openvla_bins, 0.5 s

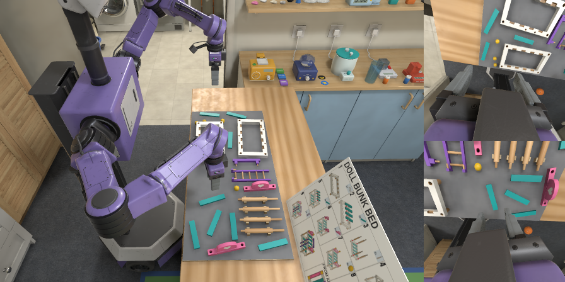R 5 137 939, 1 69 72, 25 70 -67, 45. L 13 -284 1166, 1 69 72, 1 72 -69, 94. Base. Camera 926, -1 -69 -72

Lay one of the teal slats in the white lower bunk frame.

127 164 170 127 123 120 88 146 116 204 127 128 128 255 128 128 128
